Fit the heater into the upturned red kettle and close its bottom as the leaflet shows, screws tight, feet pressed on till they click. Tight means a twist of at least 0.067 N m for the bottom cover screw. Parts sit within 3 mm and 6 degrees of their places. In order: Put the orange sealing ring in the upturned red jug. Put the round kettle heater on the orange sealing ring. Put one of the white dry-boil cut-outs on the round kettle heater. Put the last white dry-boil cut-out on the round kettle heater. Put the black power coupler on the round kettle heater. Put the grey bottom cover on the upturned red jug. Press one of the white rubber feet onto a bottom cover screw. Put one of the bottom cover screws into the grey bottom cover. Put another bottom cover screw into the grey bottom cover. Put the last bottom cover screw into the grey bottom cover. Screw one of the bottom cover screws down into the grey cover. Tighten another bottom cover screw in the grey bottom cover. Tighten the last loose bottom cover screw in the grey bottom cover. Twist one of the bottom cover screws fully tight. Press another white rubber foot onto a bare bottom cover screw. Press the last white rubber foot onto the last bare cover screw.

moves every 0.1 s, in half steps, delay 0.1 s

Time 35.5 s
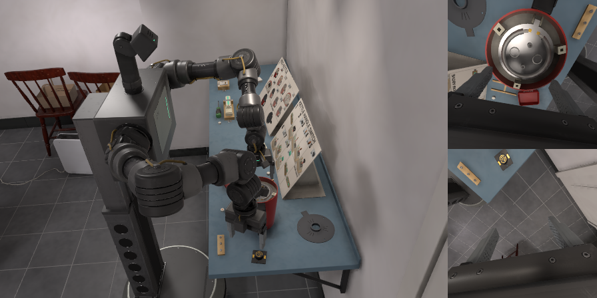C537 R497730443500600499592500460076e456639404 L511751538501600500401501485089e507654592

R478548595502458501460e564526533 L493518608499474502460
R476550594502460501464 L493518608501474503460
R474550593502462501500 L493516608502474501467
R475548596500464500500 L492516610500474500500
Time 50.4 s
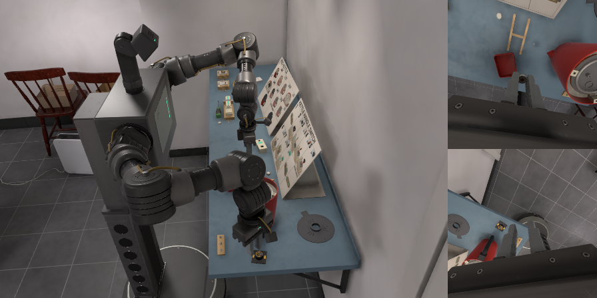C537 R503719422500600501427500432020e447639400 L505748563500600501507501400014e508653617

L502500391498504499500
L504500392
L502500391500502500500
L503502394500502500500
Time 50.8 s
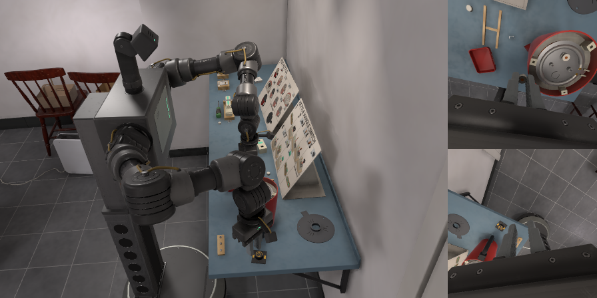C537 R503719422500600501427500432020e447639400 L506748542500600500505500400014e508654601

L502514410
L501526429498502499500
L501534462
L501534488
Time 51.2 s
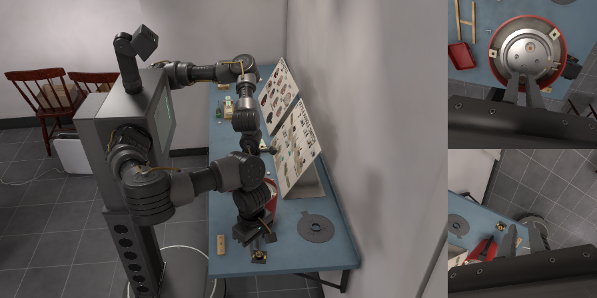C537 R503719422500600501427500432020e447639400 L506752524500600501504501400014e505657581

L501522503
hold
hold
hold
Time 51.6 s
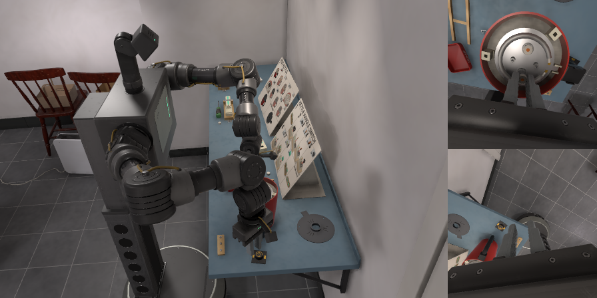C537 R503719422500600501427500432020e447639400 L506756524500600500504500400014e505661579

hold
hold
L502502501
L501506503
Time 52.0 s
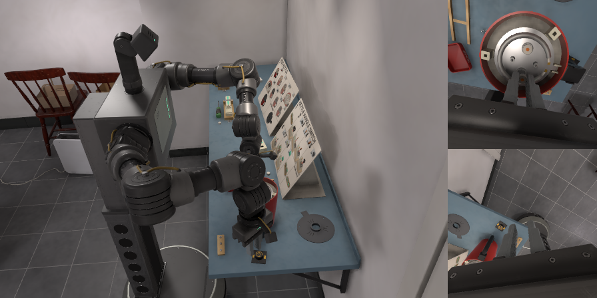C537 R503719422500600501427500432020e447639400 L506756524500600500504500400014e505661579

L499508502
L499508502
L500510500
L500510500
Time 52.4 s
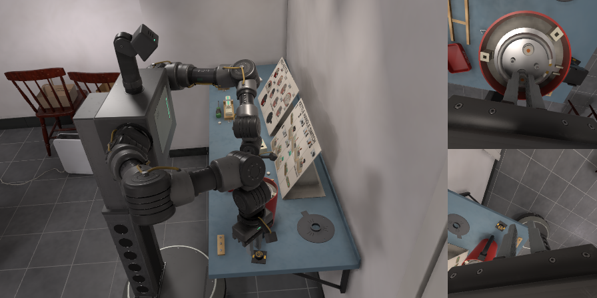C537 R503719422500600501427500432020e447639400 L506757524500600500504500400014e505662579

L499510502
L499510502
L502510501
L502508501
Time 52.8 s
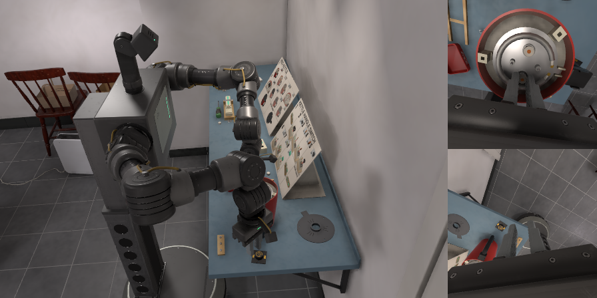C537 R503719422500600501427500432020e447639400 L506760524500600500504500400014e505664579

L500506500
L500500500
hold
hold
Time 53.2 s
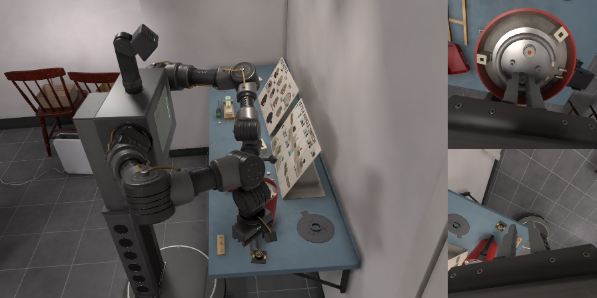C537 R503719422500600501427500432020e447639400 L506760524500600500504500400014e505665579

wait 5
L499500502
L497502501
hold
hold
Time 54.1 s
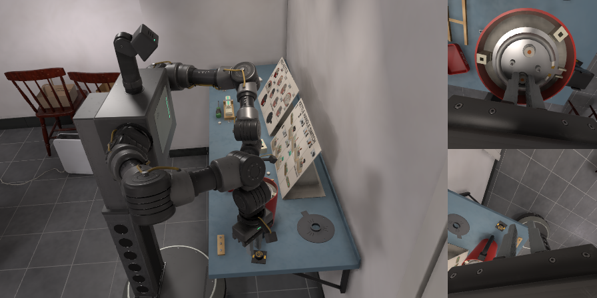C537 R503719422500600501427500432020e447639400 L506760524500600500504500400014e505665579

L500502500
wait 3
L499500502
L499502502
L500504500
L500500500
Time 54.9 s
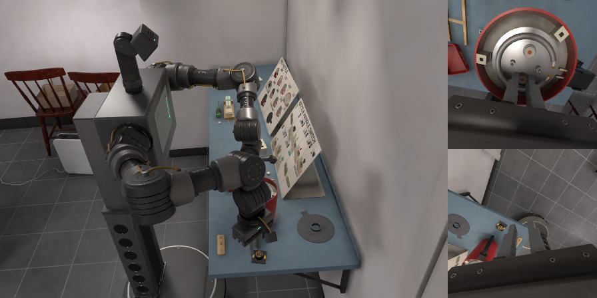C537 R503719422500600501427500432020e447639400 L506761524500600500504500400014e505665579

hold
hold
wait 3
L499500502500500500514
L500500500500500500506
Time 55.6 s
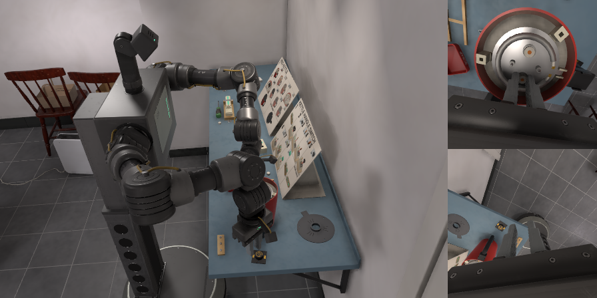C537 R503719422500600501427500432020e447639400 L506761524500600500504500400014e505665579

hold
hold
hold
hold
R502522523500514500500 L499466502
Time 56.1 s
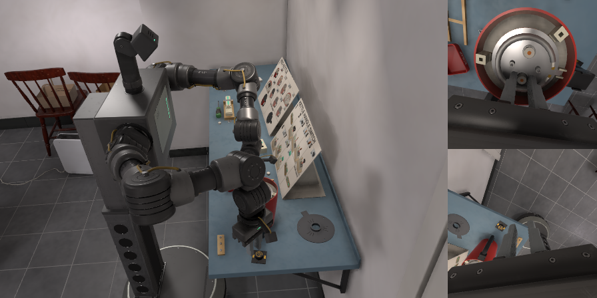C537 R503719422500600501427500432020e447639400 L506761524500600500504500400020e505665579

R505548544500528500530 L498436506
R506564559500536500500 L502426533500496500500
R506572567500540500500 L503436564500490500500e507438562
R506576574500546500500 L505450590500486500500e507436584
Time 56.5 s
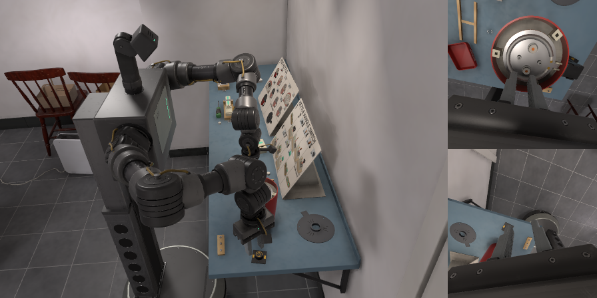C537 R504730431500600501414500448040e453642401 L506748528500600500506500400020e505658583

R506574574500548500500 L505466604502484501500e508456596
R507574572501550498500 L505472609501482503500e507474605
R509576570501552498500 L505472609499482502500e500476608
R507576569500554500500e558556531 L504472606500482500500
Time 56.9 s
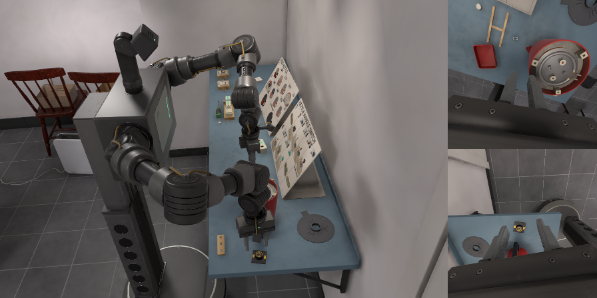C537 R505746447500600500402500482050e465649407 L507741550500600500518500402020e507648603

R506576571500556500500 L503472608502484501500
R507576569501558498500 L503472608502484501500
R507576569501560498500 L505472609502482501500
R506574571500566500500 L505472609500482500500
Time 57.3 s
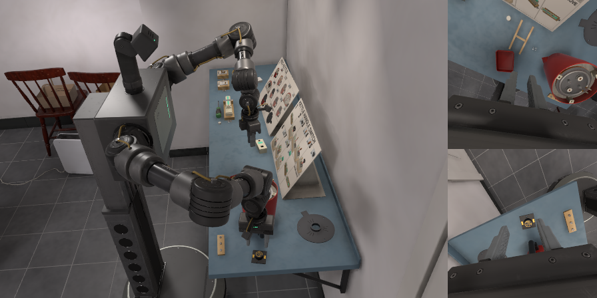C537 R507763462500600500403500524050e478661415 L508735573500600500530500405020e504643626

R507574569500570500500 L506472607500484500500e458478599
R506578559501566498500 L506472607502484501500e449462588
R504582548501554498500 L504472606502482501500e444466585
R501572527501532498500 L502470602500482500500e440484590
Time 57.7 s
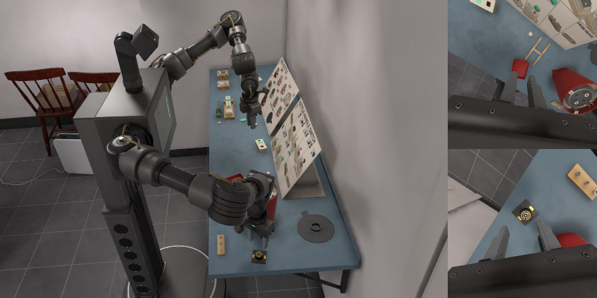C537 R508779476500600500425500566050e488675427 L509729596500600500542500409020e495638648

R501554510 L503472605500484500500e438494586
R500528500500502500500 L503472608502484501500
R500508500 L504472606502482501500e437492566
L504476592502484501500e442484551
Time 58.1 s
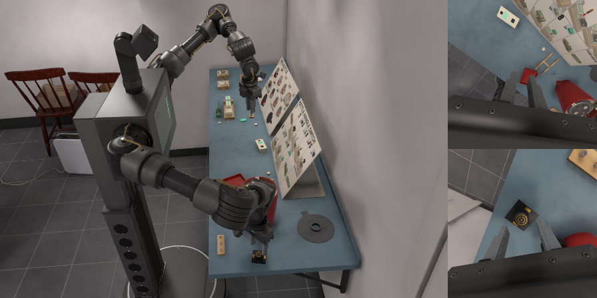C537 R508789478500600500432500573050e490684432 L510723619500600500553500415020e482636667

L503480572500488500500e455488535
L502488540e475496519
L501496513e494500506
hold
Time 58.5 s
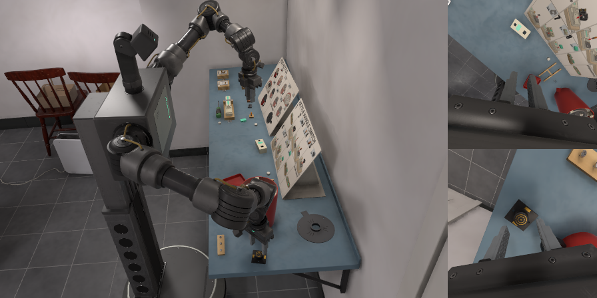C537 R508789478500600500432500573050e490684432 L510719632500600499559500419020e471634676

hold
hold
hold
R499498502
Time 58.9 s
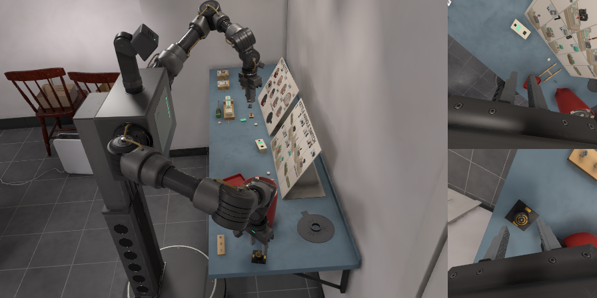C537 R508789478500600500432500573050e490684432 L511719631500600500559500419020e472634676

hold
hold
hold
R501516498
R501532496
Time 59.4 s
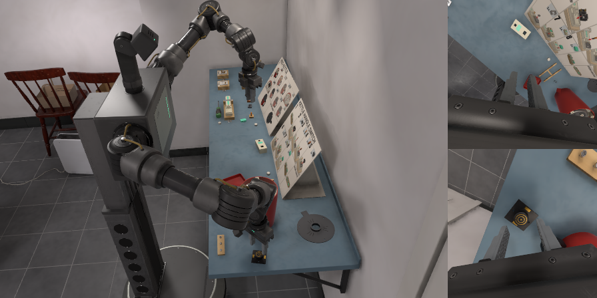C537 R508789478500600500432500573050e490684432 L511719631500600500559500419020e472634676

R499536497
R501532498
R501530498
R500526500500500500471
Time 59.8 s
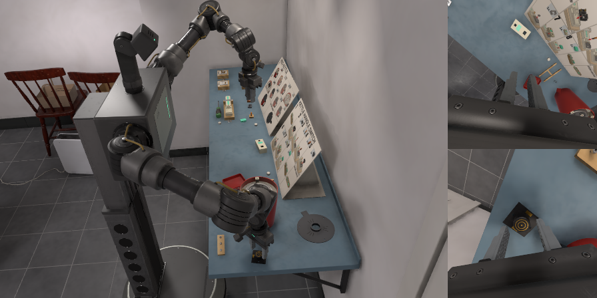C537 R509796478500600500432500573050e490689433 L511719631500600500559500419020e472634676

R500514500
R500504500
hold
hold
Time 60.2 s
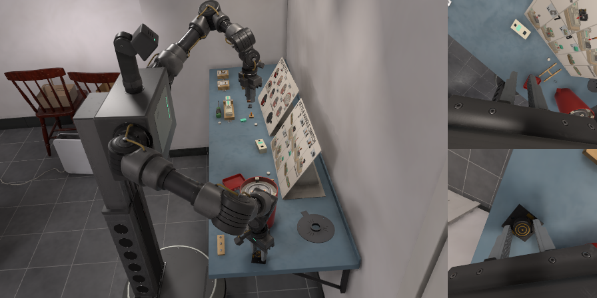C537 R509799478500600500432500573031e490691433 L511719631500600500559500419020e472634676

hold
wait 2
R500468500e503472495
R500432500e503448488
R500406500e501432484
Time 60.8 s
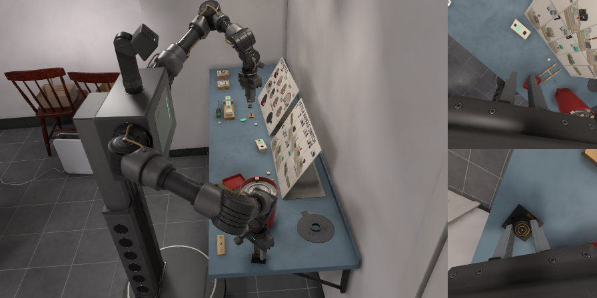C537 R509797477500600500432500573030e490689433 L511719631500600500559500419020e472634676

R497394501e496428481
R499390502500500500500e497422483
R500388500
R500390500
